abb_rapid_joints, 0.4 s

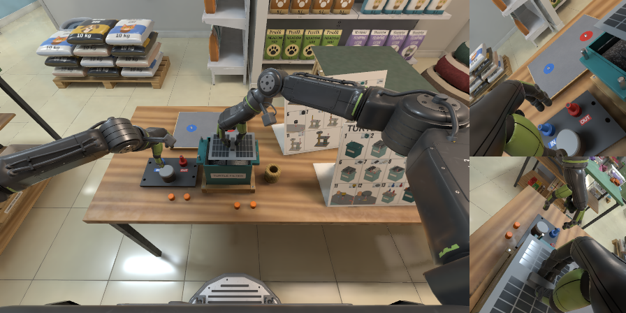R joints 85 21 -95 73 114 -54 -48, 522 9 204, -1 0 -100, 0 100 0, 10, tips 15 33 125, 24 59 126, 7 59 126, -10 41 59, -22 40 54. L joints 63 57 -79 110 42 -60 57, 511 231 157, 0 -1 -100, -100 9 0, 66, tips 15 -6 124, 24 -87 125, 6 -88 125, -10 -40 66, -21 -39 60. Torso joints 464. Base. Head 0 52. Camera 100 2 676, 61 0 -79, 0 -100 0
T_ROB_R: MoveAbsJ [84.9,20.8,-95.2,72.8,114.4,-54.5,-47.9], vmax, fine, tool0;
T_ROB_R: g_MoveTo 10.5;
T_ROB_R: Set_thumb [15.1,33.2,124.7];
T_ROB_R: Set_index [23.9,58.7,125.6];
T_ROB_R: Set_middle [6.8,58.6,125.7];
T_ROB_R: Set_ring [-9.7,41.0,59.2];
T_ROB_R: Set_little [-21.5,40.2,53.5];
T_ROB_L: MoveAbsJ [63.5,56.7,-79.1,109.6,42.1,-60.4,57.0], vmax, fine, tool0;
T_ROB_L: g_MoveTo 66.2;
T_ROB_L: Set_thumb [15.0,-6.3,124.4];
T_ROB_L: Set_index [23.8,-87.4,125.4];
T_ROB_L: Set_middle [6.3,-87.7,125.3];
T_ROB_L: Set_ring [-9.6,-40.0,65.7];
T_ROB_L: Set_little [-21.3,-39.3,59.6];
Set_torso [464.1];
Set_base [0.0,0.0,0.0];
Set_head [0.0,52.1];

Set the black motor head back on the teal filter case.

T_ROB_R: MoveAbsJ [84.3,17.2,-94.6,68.2,114.5,-54.8,-48.9], vmax, fine, tool0;
T_ROB_R: g_MoveTo 0.0;
T_ROB_R: Set_thumb [15.9,39.3,123.1];
T_ROB_R: Set_index [22.8,55.8,124.7];
T_ROB_R: Set_middle [6.6,55.4,124.3];
T_ROB_R: Set_ring [-9.8,40.7,59.8];
T_ROB_R: Set_little [-21.3,40.2,53.4];
T_ROB_L: MoveAbsJ [57.6,56.7,-80.9,105.6,34.3,-56.1,63.9], vmax, fine, tool0;
T_ROB_L: g_MoveTo 65.9;
T_ROB_L: Set_thumb [14.9,-6.6,124.4];
T_ROB_L: Set_index [23.8,-87.2,125.3];
T_ROB_L: Set_middle [6.3,-87.5,125.3];
T_ROB_L: Set_ring [-9.7,-40.0,65.0];
T_ROB_L: Set_little [-20.9,-39.3,58.8];
Set_torso [465.7];
Set_base [0.1,0.0,0.0];
